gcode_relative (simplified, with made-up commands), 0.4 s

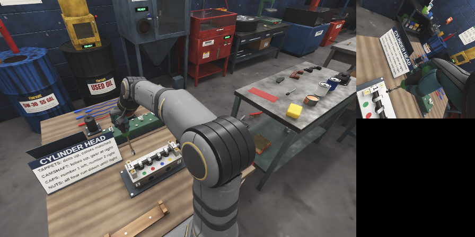R 512 30 308, -3 -6 -100, 90 44 -5, 20, tips 13 22 104, 20 54 105, 5 55 105. Base. Camera 10 113 753, 64 -41 -65, -54 -84 0

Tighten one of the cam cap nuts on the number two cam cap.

G91 G1 X2.0 Y-38.2 Z-2.5 A-6.6 B3.7 C13.3 S5.2
M100 (thumb) 0.3 3.0 -2.0
M100 (index) -0.2 -1.0 -0.5
M100 (middle) 0.0 -1.0 -0.5
